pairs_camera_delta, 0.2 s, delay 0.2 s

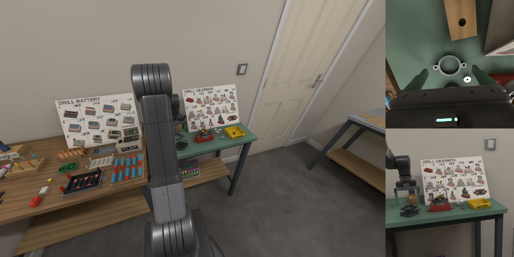R -111 25 858, 0 81 59, 94 -21 28, 110. Base. Camera 1427, 0 -80 -59

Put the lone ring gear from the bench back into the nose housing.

position x=+0 y=+21 z=+16 rotation rx=+0.0 ry=-0.1 rz=-0.1
